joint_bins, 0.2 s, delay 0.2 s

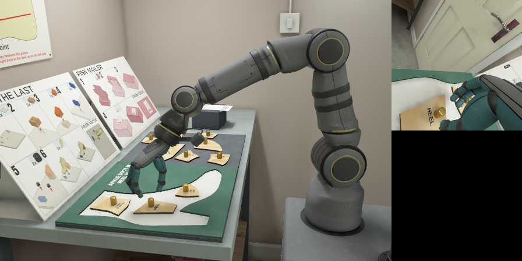R joints -12 5 3 111 25 32 -40, 473 166 873, 0 0 -100, 79 61 0, 32, tips 13 17 104, 20 61 105, 5 61 105. Torso joints 387. Base. Camera 179 843 1244, 25 -92 -31, -97 -25 -3

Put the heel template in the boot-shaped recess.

128 131 130 133 132 120 124 73 128 131 128 128 125 128 128 126 128 128 128 128 128
